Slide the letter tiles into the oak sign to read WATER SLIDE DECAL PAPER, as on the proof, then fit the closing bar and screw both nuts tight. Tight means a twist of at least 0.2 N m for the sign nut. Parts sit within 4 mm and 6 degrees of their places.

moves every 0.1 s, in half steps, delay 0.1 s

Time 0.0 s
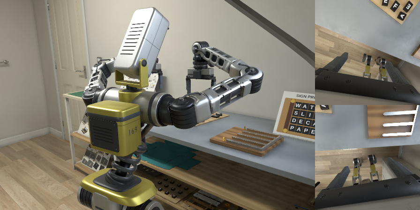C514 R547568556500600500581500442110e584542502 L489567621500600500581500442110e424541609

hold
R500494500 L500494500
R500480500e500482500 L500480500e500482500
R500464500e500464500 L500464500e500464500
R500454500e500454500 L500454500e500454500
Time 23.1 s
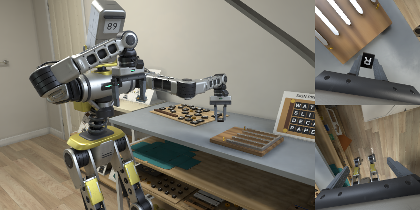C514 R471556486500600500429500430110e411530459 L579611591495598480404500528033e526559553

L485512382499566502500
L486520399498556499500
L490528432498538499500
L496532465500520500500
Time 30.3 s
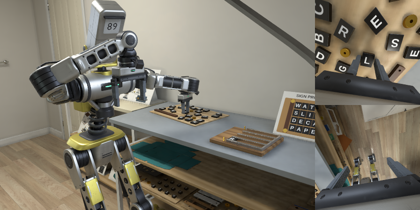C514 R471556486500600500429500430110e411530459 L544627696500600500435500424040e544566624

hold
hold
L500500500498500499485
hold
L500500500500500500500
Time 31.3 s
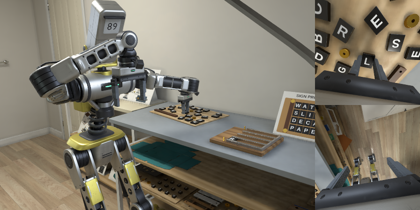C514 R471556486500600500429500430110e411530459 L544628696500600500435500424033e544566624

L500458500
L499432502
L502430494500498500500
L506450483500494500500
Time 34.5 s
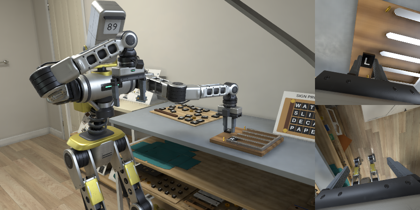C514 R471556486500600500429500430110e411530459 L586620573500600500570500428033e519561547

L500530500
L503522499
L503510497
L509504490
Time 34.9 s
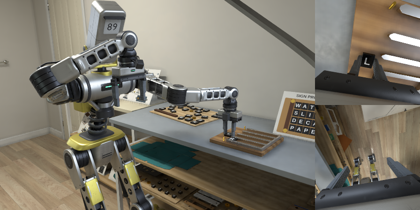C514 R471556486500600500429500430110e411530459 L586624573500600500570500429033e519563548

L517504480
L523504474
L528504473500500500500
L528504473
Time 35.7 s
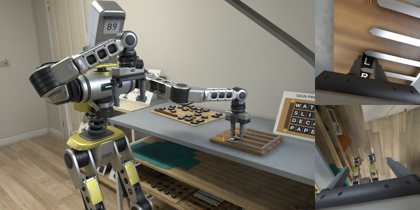C514 R471556486500600500429500430110e411530459 L594624565500600500570500429033e523563551

hold
hold
L500500500
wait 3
L500502500500500500515
L500502500500500500507
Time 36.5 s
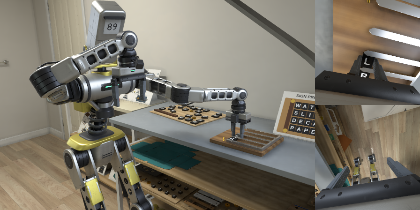C514 R471556486500600500429500430110e411530459 L594624565500600500570500429035e523563551

hold
hold
L500492500
L503476499
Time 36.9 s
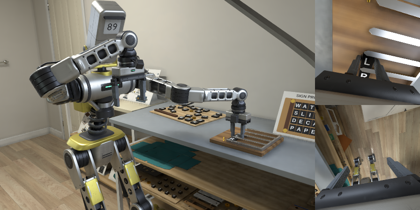C514 R471556486500600500429500430110e411530459 L594624565500600500570500429040e523563551

L502458501
L499444504
L492444518500502500500
L480466550500504500500
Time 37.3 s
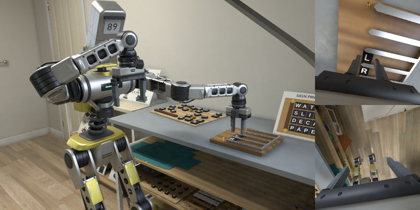C514 R471556486500600500429500430110e411530459 L594616565500600500570500429040e523560551

L467490582500504500500
L457500608499506502500e503502503
L450502623499506502500e511500510
L449500626502506501500e518502516
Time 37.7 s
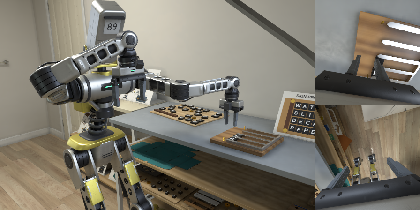C514 R471556486500600500429500430110e411530459 L586612585500600499567499426040e523558551

L448502628502506501500
L450500629502506501500
L450500629500508500500
L448500628500508500500
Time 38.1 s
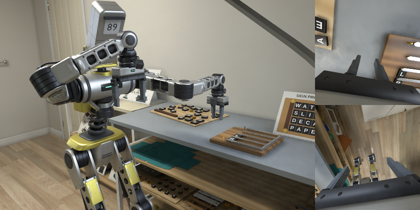C514 R471556486500600500429500430110e411530459 L575612612501600500564499423040e530560558

L449502626501506503500
L450506623501506503500
L456516610502506501500
L468538580
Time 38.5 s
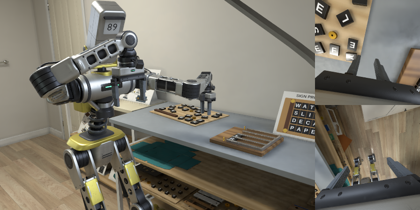C514 R471556486500600500429500430110e411530459 L564613639500600499560500420040e540563574

L480548548500502500500
L493540521
L498524506
L500512500
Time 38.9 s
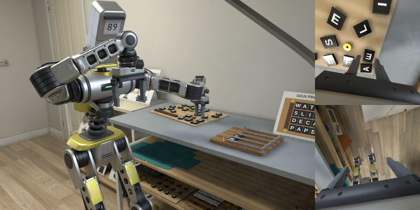C514 R471556486500600500429500430110e411530459 L561621648500600499558499419040e542567579

L501504498
hold
hold
L503510497e499500497
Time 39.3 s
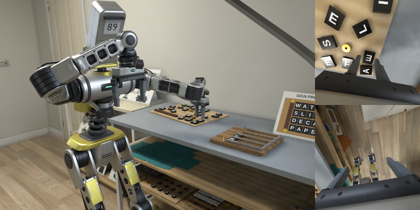C514 R471556486500600500429500430110e411530459 L561622648500600500558500419040e541567579

L504520495e497502495
L504526495e496504492
L501524498e497510497
L500514500e498508499
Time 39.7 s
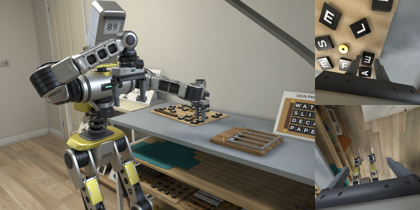C514 R471556486500600500429500430110e411530459 L562626647500600500558500419040e541568578

hold
hold
hold
L500500500502500501485
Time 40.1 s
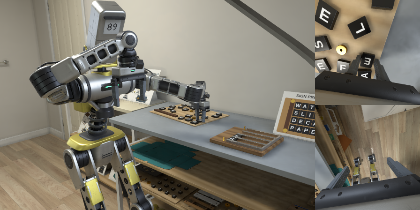C514 R471556486500600500429500430110e411530459 L562628647500600500558500419040e541569578

hold
hold
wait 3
L500494500
L500480500
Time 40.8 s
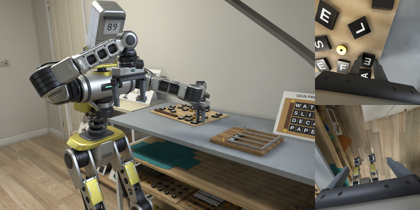C514 R471556486500600500429500430110e411530459 L562628647500600500558500419033e541569578

L500456500
L500430500
L501428496500506500500
L506452487498516499500
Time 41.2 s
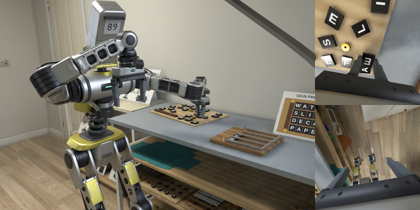C514 R471556486500600500429500430110e411530459 L562616647500600501558500419033e541564577

L516478471500538500500
L525494454500564500500
L533498437500582500500
L535500429500592500500
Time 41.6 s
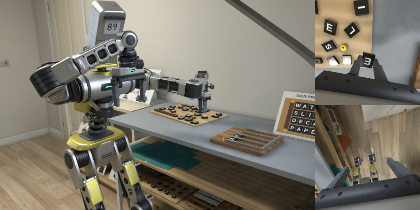C514 R471556486500600500429500430110e411530459 L565612641500600500533500406033e540563573

L538500426500596500500
L538500426500598500500e476500463
L538502426500598500500e476500465
L538500426500598500500e478502470
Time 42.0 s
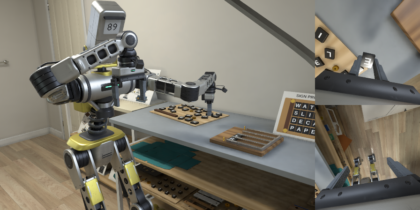C514 R471556486500600500429500430110e411530459 L574612624500600500456500410033e533564563

L538500426500598500500e481502475
L538500426500598500500
L538500426500598500500
L537500426500598500500
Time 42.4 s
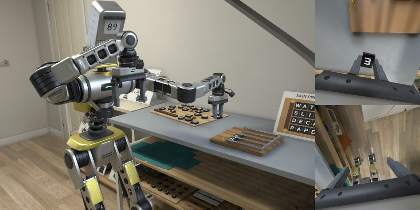C514 R471556486500600500429500430110e411530459 L581612610500600500411500455033e530565559

L536500428500598500500
L538500426498598499500
L537506430498594499500e499498497
L533516435500586500500e500502500
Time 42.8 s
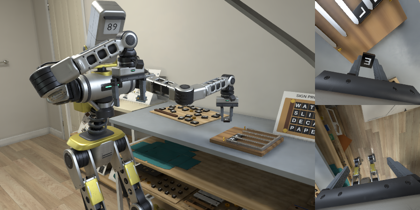C514 R471556486500600500429500430110e411530459 L590612592500600500406500535033e528566556

L527526450500568500500e499506502
L516534469500542500500
L506528487498518499500
L501514496
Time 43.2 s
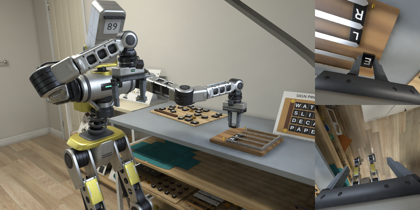C514 R471556486500600500429500430110e411530459 L595617583499600501429499570033e528567557

hold
L500500500500500500500
hold
L501502503
L501510503
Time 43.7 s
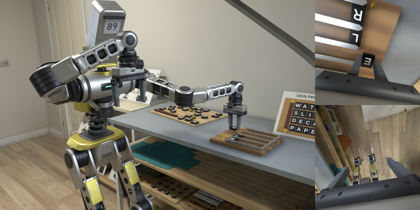C514 R471556486500600500429500430110e411530459 L595619582500600500430500572033e528568557

L502520501
L500528500
L501524498
L503512497501500498500
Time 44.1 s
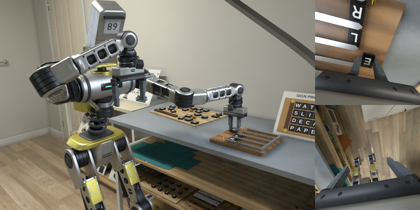C514 R471556486500600500429500430110e411530459 L595624582500600500430500572033e527570558

L509504492
L516502484
L522502478
L525502474500500500500
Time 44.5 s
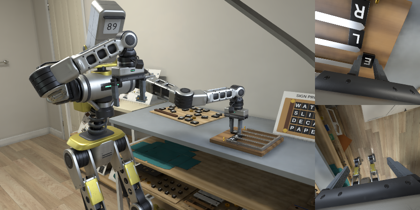C514 R471556486500600500429500430110e411530459 L597624580500600500430500572033e529570559

L525502474
L524502476
L519502481
L512502489
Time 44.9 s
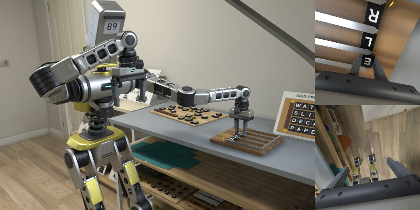C514 R471556486500600500429500430110e411530459 L602624575500600500430500572033e531569562

L506502496
hold
hold
hold
L502504501500500500514
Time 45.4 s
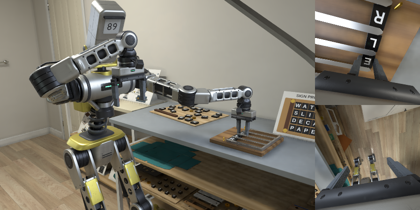C514 R471556486500600500429500430110e411530459 L603624574500600500430500572033e532568563

L502504501500500500507
L500502500
hold
L500490500
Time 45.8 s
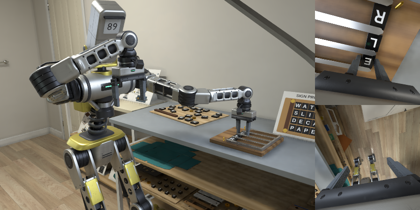C514 R471556486500600500429500430110e411530459 L603624574500600500430500572040e532568563

L500474500
L499454502
L499438504500498500500
L495446523500492500500e502472494
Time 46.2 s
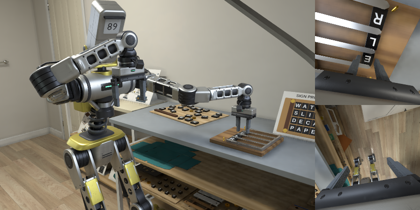C514 R471556486500600500429500430110e411530459 L603617574500600500430500572040e532565562

L485472554500484500500e499488496
L474494586500476500500e500504500
L468500612500468500500e507510511
L463500627500464500500e514508521
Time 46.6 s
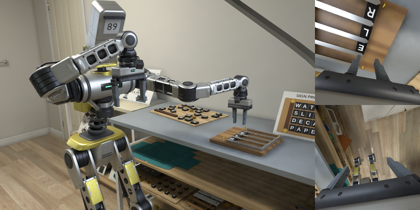C514 R471556486500600500428500430110e411530459 L600612585501600500423500563040e532563561

L462500631499462502500
L462500631501462503500
L462500631502462501500
L463500629500462500500
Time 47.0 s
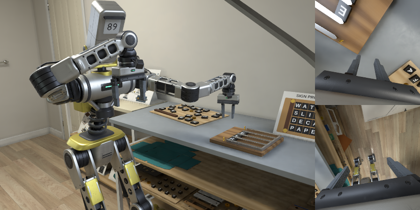C514 R471556486500600500429500430110e411530459 L591612616500600500407500536040e538566571

L463500629500462500500
L462500631502462501500e529498572
L462500631502462501500e528496583
L463498629500464500500e524494590
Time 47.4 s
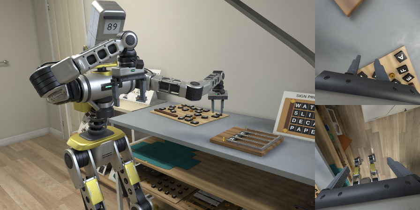C514 R471556486500600500429500430110e411530459 L583612644500600500400500509040e544566587

L463500629500464500500e519496598
L463500629500462500500e511494602
L463500629502462501500e504488604
L463500627502462501500
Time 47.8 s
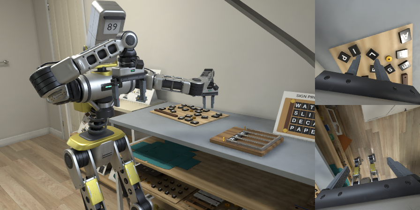C514 R471556486500600500429500430110e411530459 L575612672500600500402500480040e547564609

L465506623501464498500
L469520603501470498500
L479540573501480498500
L489546541502488501500
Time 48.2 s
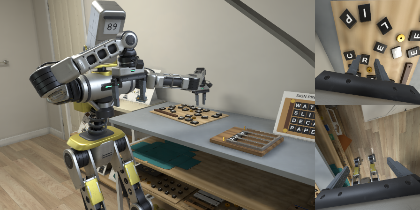C514 R471556486500600500429500430110e411530459 L568615696500600500410500457040e543563630

L497538516
L499522502
hold
hold
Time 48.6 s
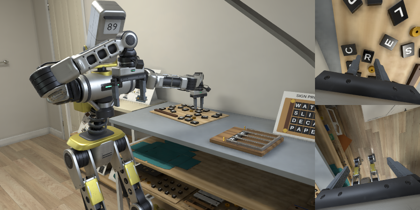C514 R471556486500600500429500430110e411530459 L567622700500600500411500454040e542564632

hold
L502506501
L502512501
L500520500
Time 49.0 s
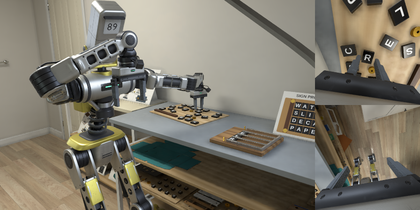C514 R471556486500600500429500430110e411530459 L567623699500600500411500454040e542565632

L500526500
L501522498
L500514500
hold
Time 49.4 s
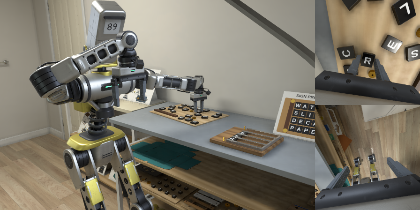C514 R471556486500600500429500430110e411530459 L567627699500600500411500454040e542566632

L500502500
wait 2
L500500500498500499485
hold
L500500500500500500500
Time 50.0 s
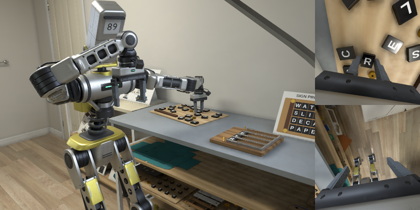C514 R471556486500600500429500430110e411530459 L567628699500600500411500454035e542566632

hold
hold
hold
L500492500500500500490
L500482500
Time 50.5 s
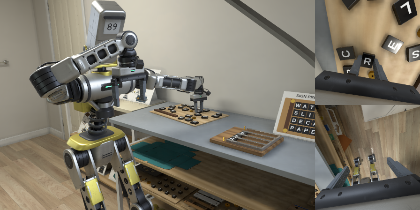C514 R471556486500600500429500430110e411530459 L567628699500600500411500454033e542566632

L500460500
L500432500
L502428494500496500500
L505450485500492500500
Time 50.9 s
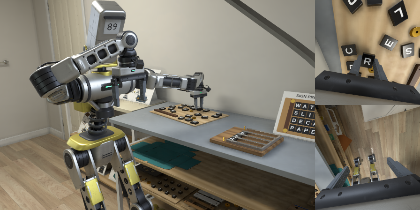C514 R471556486500600500429500430110e411530459 L567617699500600500411500454033e543563631

L513476458500480500500
L526492424500462500500e520498425
L536500396500450500500
L541500381498442499500
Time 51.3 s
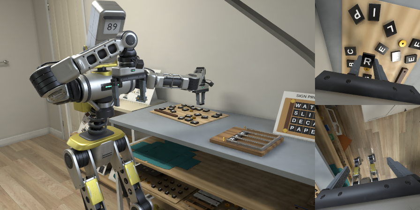C514 R471556486500600500429500430110e411530459 L570612690500600501420501441033e546562622

L542500377497438501500
L542500375497438501500
L542500375500438500500
L542500375500438500500
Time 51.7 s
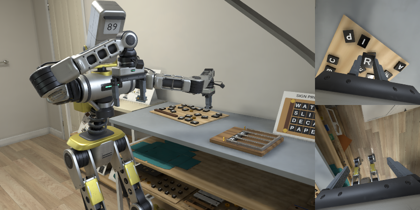C514 R471556486500600500429500430110e411530459 L580612661500600500458500409033e546563594

L544500376500438500500e483488417
L544500377498438499500e478486424
L544500376498438499500e479486434
L542502375500438500500
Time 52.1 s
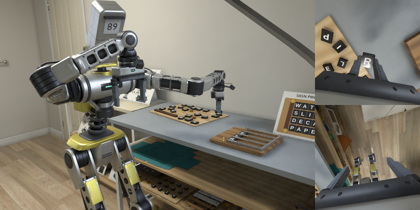C514 R471556486500600500429500430110e411530459 L590612634501600500503500400033e542560577

L542500375500436500500
L542500375498436499500
L541506381498440499500
L537518390498446499500
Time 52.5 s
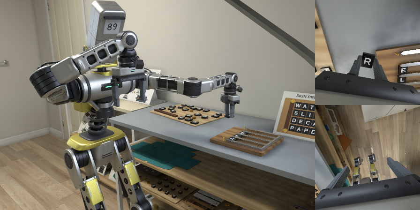C514 R471556486500600500429500430110e411530459 L598612610500600501542501409033e538559569

L529528417498458499500
L518532451498474499500
L509526478498486499500
L504514495
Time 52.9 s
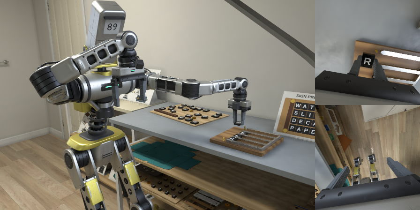C514 R471556486500600500429500430110e411530459 L604617592500600500568500426033e536561567

L500504500
hold
hold
L499506502
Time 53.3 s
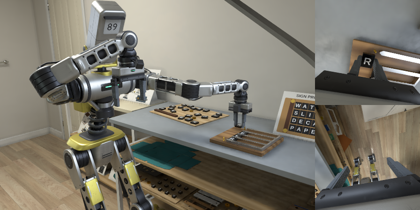C514 R471556486500600500429500430110e411530459 L604619591500600500570500428033e536562567

L499514502
L499524502e499508502
L500528500e499508502
L503520499e501506504
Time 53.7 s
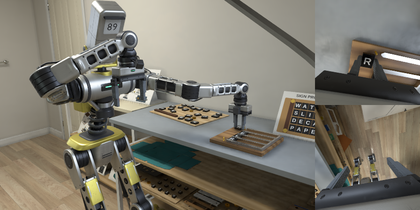C514 R471556486500600500429500430110e411530459 L604623591500600500570500428033e536563567

L505508497503500499500
L510502489
L517502480
L525504474
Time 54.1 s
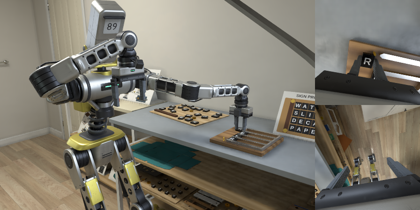C514 R471556486500600500429500430110e411530459 L606624589500600501570500428033e537564569

L528502473
L525502474
L523504476
L516504484
